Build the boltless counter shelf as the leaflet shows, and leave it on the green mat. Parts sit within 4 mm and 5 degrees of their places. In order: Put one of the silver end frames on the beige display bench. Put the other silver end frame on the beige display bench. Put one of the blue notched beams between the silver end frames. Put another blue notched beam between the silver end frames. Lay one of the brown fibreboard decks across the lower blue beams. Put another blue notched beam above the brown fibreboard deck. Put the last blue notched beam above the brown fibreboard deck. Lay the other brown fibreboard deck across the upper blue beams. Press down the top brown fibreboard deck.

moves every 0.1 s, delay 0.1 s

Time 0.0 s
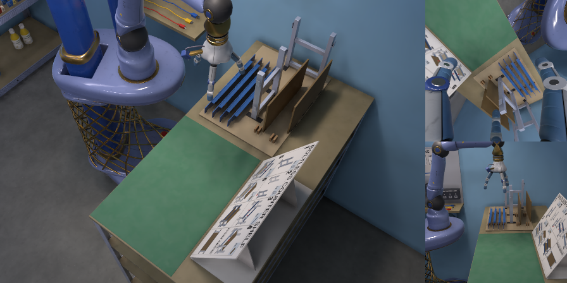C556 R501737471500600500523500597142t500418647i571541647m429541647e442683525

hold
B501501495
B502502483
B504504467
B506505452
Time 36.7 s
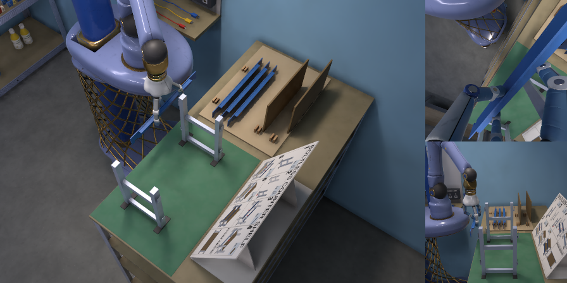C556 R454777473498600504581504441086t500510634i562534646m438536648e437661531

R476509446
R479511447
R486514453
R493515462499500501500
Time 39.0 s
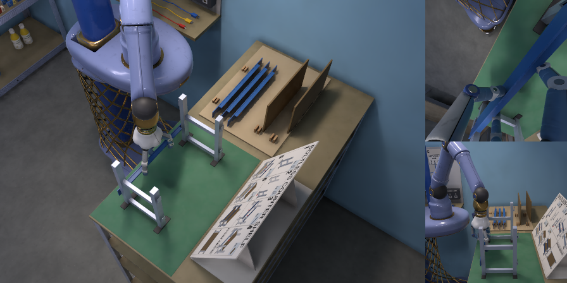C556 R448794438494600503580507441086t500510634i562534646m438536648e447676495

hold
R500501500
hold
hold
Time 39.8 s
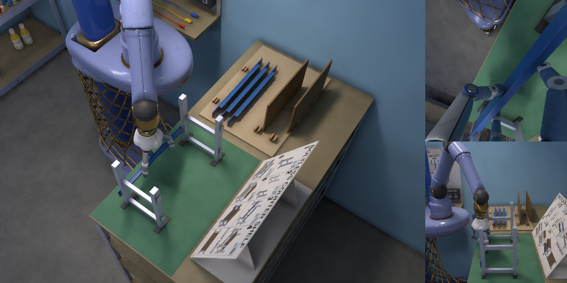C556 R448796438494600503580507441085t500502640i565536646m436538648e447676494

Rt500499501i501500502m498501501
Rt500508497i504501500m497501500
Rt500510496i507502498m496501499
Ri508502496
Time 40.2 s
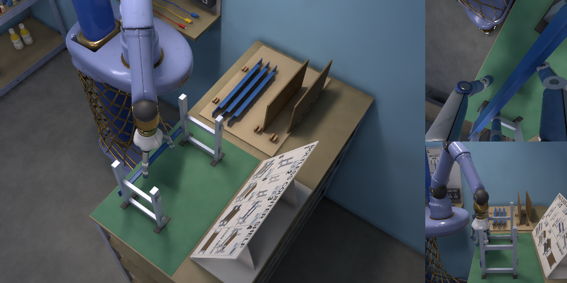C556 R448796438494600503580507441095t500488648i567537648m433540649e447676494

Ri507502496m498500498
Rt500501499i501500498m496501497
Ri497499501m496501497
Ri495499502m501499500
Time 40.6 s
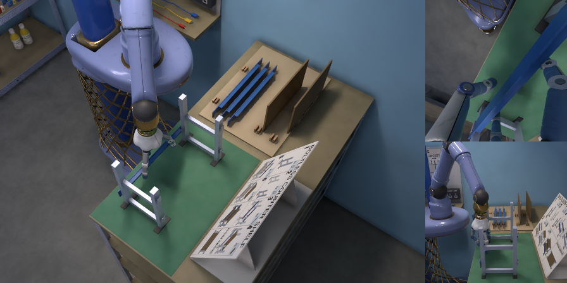C556 R448796438494600503580507441097t500493646i574539644m431540647e447676494

Rt500500501m503499501
R501498500t500499501i497500501
R502488499
R505476498
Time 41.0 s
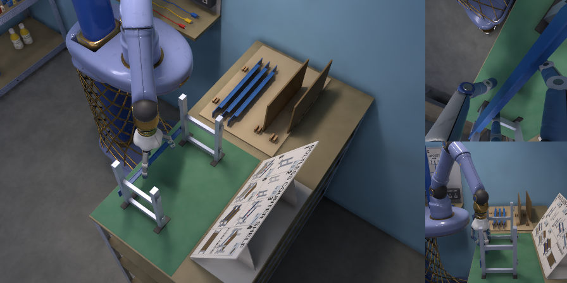C556 R448796438494600503580507441094t500493646i569539646m431540647e447676494

R511464501
R518456505t500499501
R526451509
R532450512
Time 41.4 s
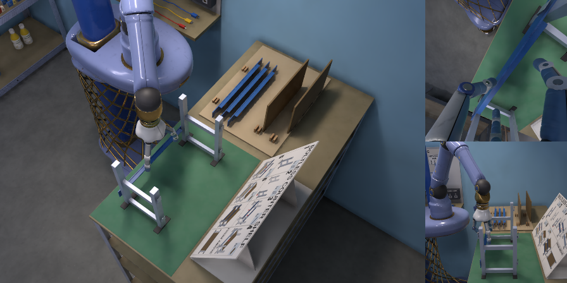C556 R452782439494600502580506441094t500493646i568539646m432540647e447672502

R535450514
R537452515
R539456519
R541461524
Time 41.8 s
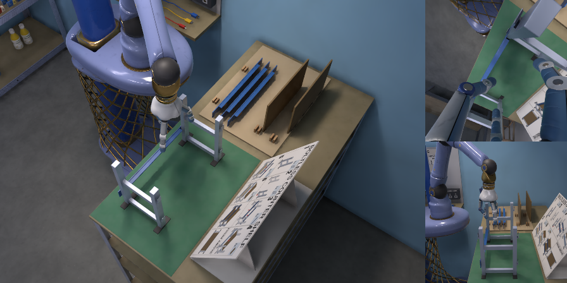C556 R466762444494600502580506440094t500492647i568539646m432540647e447666513

R542472533i499501501
R542484540
R539500545501500499500
R535513548
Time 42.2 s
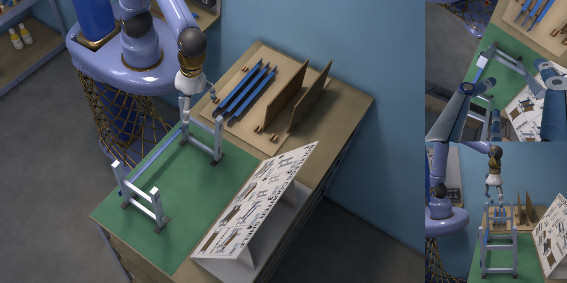C556 R484749457494600502580506441095t500492647i568539647m432540647e447664522

R530523549500500499500
R527528549
R525531548
R525532547500500498500
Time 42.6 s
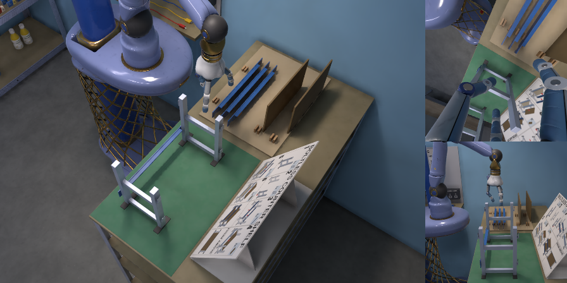C556 R497758477494600502580506440094t500492647i568540647m432540647e447663528

R524533547
R523533547500500498500
R523535546500499497500
R523535545500499497500
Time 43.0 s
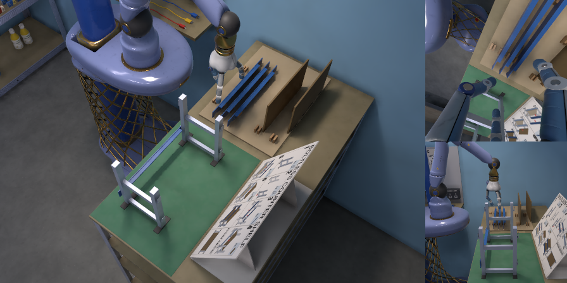C556 R507772497495600501580504440094t500492647i568540647m432540647e452664529

R522536544500499497500
R520536542499500497500
R518533536499500497500
R514529528
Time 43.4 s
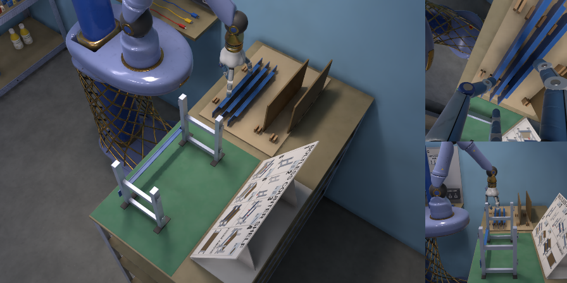C556 R517787515498600500581501441094t500492647i568540647m432540647e462667529

R511523517
R507516509
R503508503
hold
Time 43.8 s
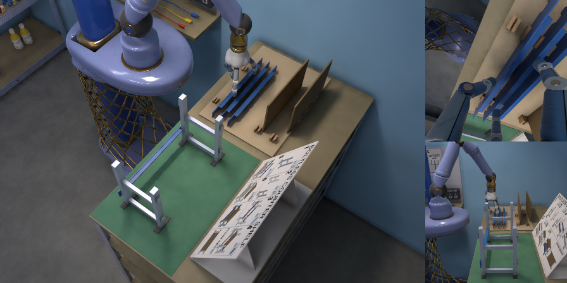C556 R522797523500600499581500441094t500492647i568540647m432540647e472671529

R500500499500500499500
hold
hold
R500500500
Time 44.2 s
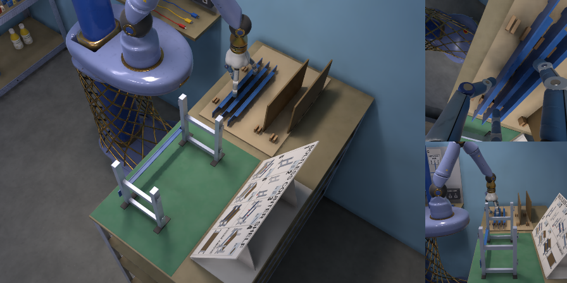C556 R522798524501600499581499441093t500492647i566539647m433539647e472671529

Ri499499500
Ri497498500m503498500
hold
Ri497498499m503498499
Ri496498499m504498499
Rm503498500
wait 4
R500506500
R499511500
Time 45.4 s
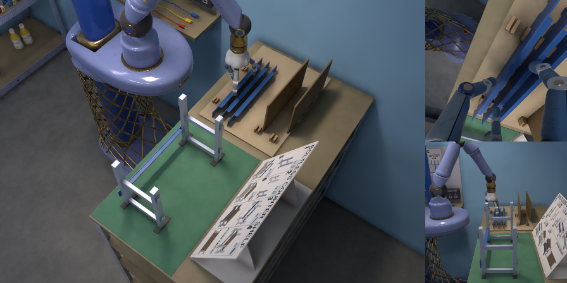C556 R522798524501600499581499441084t500492647i561536646m438536647e472671529

R499514500501500500500
R500514500
R499514500
R498512501
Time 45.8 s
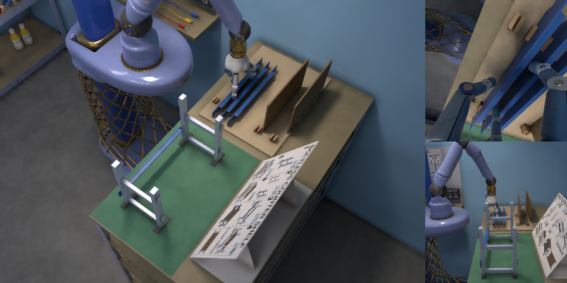C556 R522804523501600500581499441084t500492647i561536646m438536647e476673527

R497511502
R497509502
hold
R499501501
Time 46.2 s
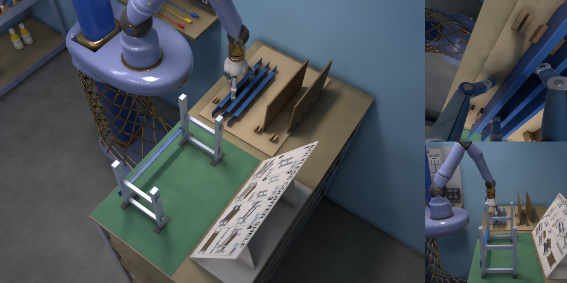C556 R521808524501600500581499441084t500492647i561536646m438536647e479675527

Rm501499499
hold
Rt500511493m499500500
Rt500523482m500499500
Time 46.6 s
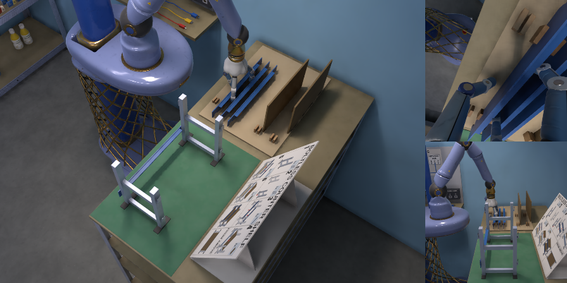C556 R521808524501600500581499441084t500492647i561536646m439536646e479675527

Rm500499501
Rm501498501
Rt500507493
Rt500508493i501497501m502496501
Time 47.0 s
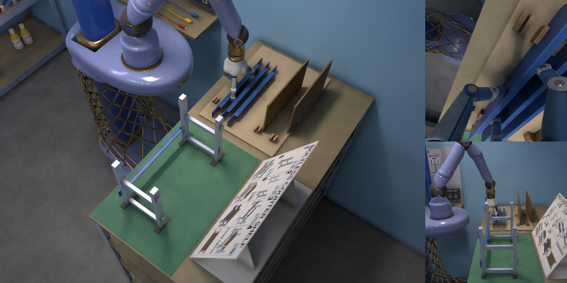C556 R521808524501600500581499441086t500510633i561537646m438537646e480675527

Ri502496502m503495502
Ri502494502m503493502
Rt500507494i501492502m503492501
Ri499491501m503490501
hold
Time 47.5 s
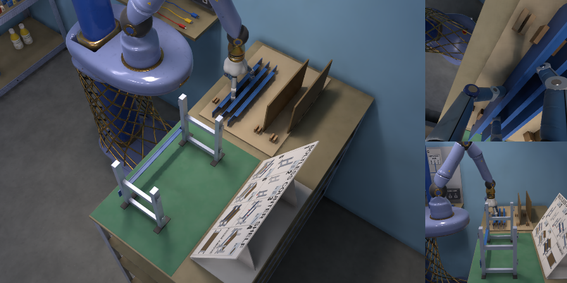C556 R521808524501600500581499441087t500511633i564536647m439536647e479675527

hold
hold
hold
hold
R500501499
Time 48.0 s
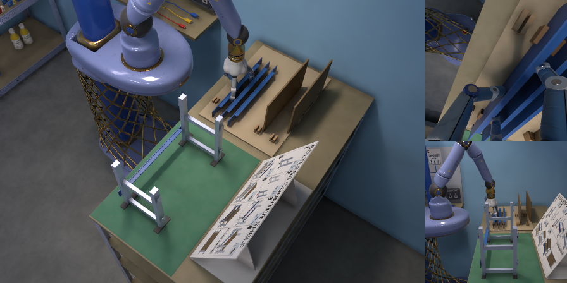C556 R521808524501600500581499441085t500510634i563535647m439535647e479675527

hold
hold
R500494500
R500486499500501500500
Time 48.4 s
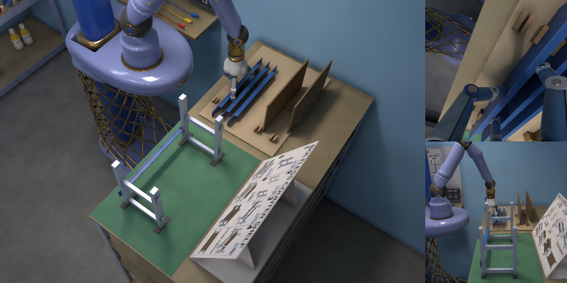C556 R521808524501600500581499441085t500510634i563535647m439534647e479675527

R500477497500506500500
R500470493500512500500
R500461485500520500500
R499452478501527501500
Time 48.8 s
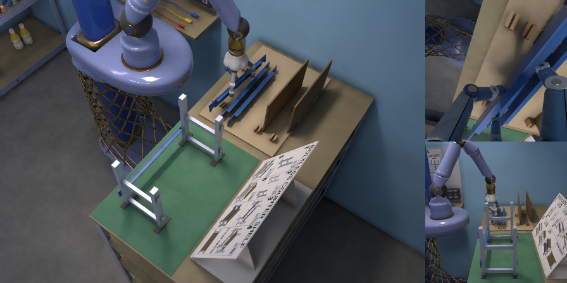C556 R521798522501600500573499432084t500510634i563534647m439533647e473671529

R499447472501530501500
R499446468501531501500
R499449464501532501500
R500452459501533501500
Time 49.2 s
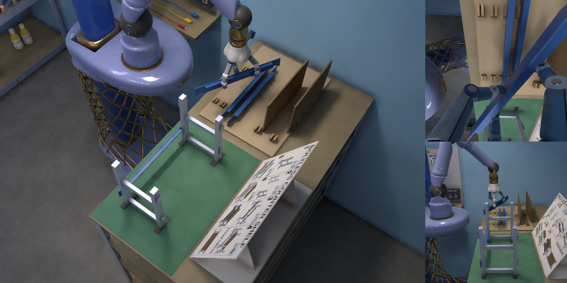C556 R520776510501600501538501408084t500510634i563534647m439533647e459665531

R501457454501534501500
R502462450501535501500
R503468447501535501500
R504472445501535501500
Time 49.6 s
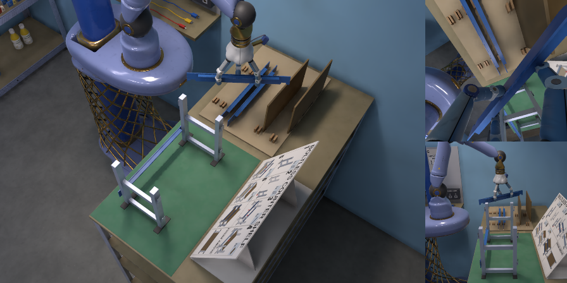C556 R520758491501600503489503401084t500510634i563534647m439533647e456664529

R504476443501535501500
R505478442501535500500
R504481441500535500500
R504484441500535500500
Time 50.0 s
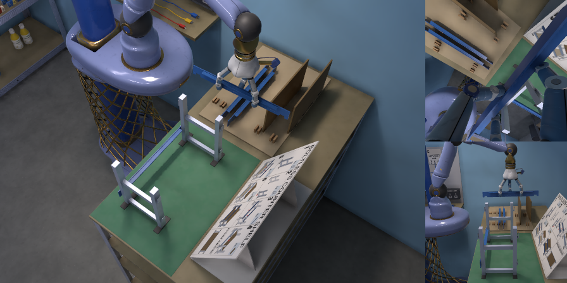C556 R522748467502600505442505419084t500510634i563534647m439533647e462668521

R502488441500535499500
R501492442500534499500
R497497443500535499500
R494502445500535499500
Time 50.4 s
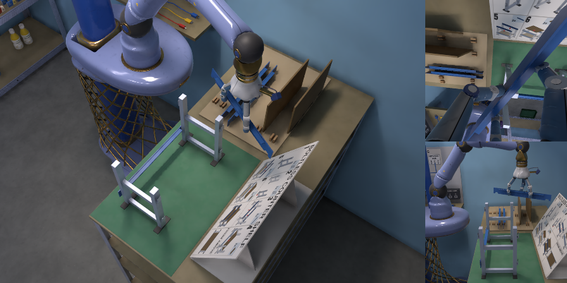C556 R523743443505600504410506458084t500510634i563534647m439533647e471677508

R490510446500535499500
R485518447500534499500
R480528451500533499500
R476535457499531499500
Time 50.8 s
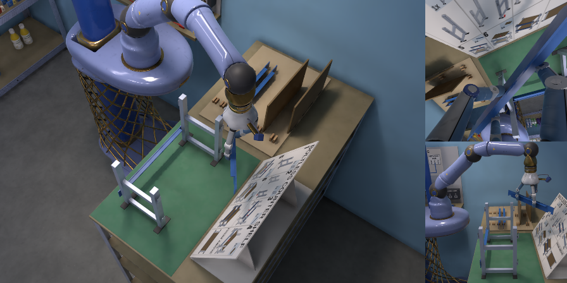C556 R518749421507600503400507507084t500510634i563534647m439533647e476690493

R472541464499528500500
R469545471499526500500
R467547479499522499500
R466547489499518499500
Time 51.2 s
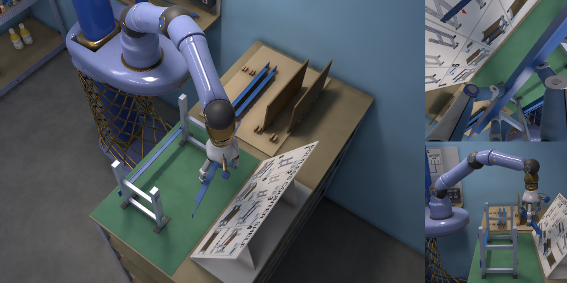C556 R506766406508600500411507546084t500510634i563534647m439533647e474698484

R467542499499512500500
R472535505499507501500e493492503
R480525508499503501500
R486516508
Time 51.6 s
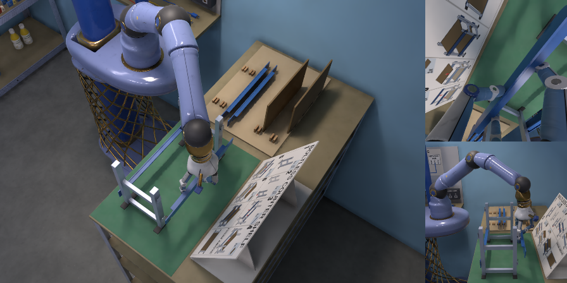C556 R493783406508600498420508559084t500510634i563534647m439533647e472697483

R494508505500500500500
R498502502
hold
hold
hold
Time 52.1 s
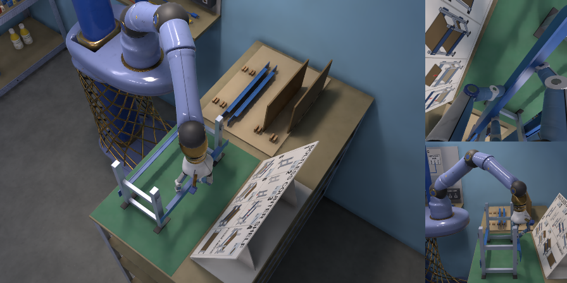C556 R491786407508600498420508559084t500510634i563534647m439533647e471695483

hold
hold
hold
R499499500
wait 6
R497501504497500498500
R493503508494500496500
R492505509494500497500
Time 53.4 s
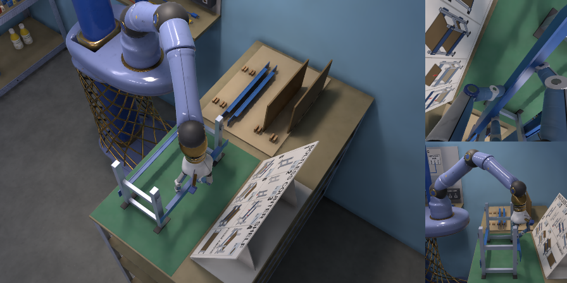C556 R490787408509600496420509559084t500510634i563534647m439533647e470694484

R493507506497500498500
R496510502499500499500
R498511501499501499500
R500511501499500498500
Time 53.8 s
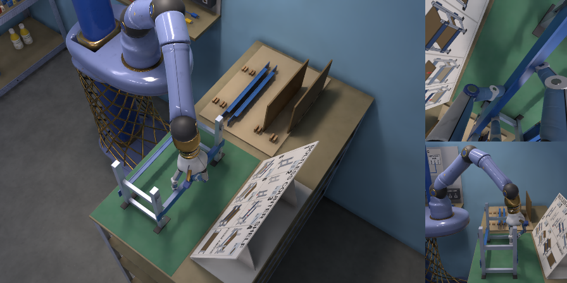C556 R488790410513599491420516559084t500510634i563534647m439533647e468690487

R500511500499500498500
R499509499
R499507499
hold
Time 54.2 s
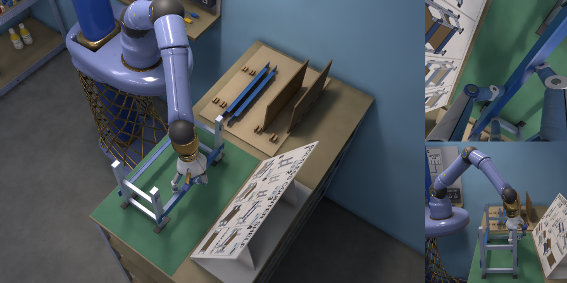C556 R488794410515598489421518559084t500510634i563533647m439533647e468691485

hold
hold
Rt500483511i503502501m497502501
Rt500474515i502501502m498501502
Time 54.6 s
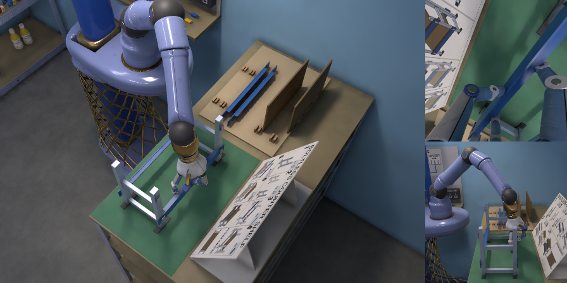C556 R488795410515598489421518559084t500510634i563533647m439533647e468692485

R500500500t500473514i500500502m499500502
Rt500486506i503502500m498501501
Rt500503499i505503499m495502500
Rt500510496i507503497m492504498
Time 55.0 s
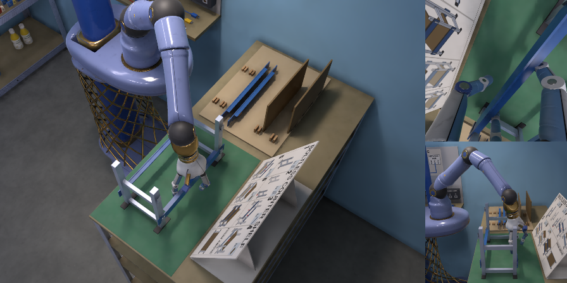C556 R487795410515598489421518559093t500483649i566535649m436535649e468692485

R500500500m492504497
Ri500499499m494502496
Rt500502499i497499501m501499499
Rm504499501
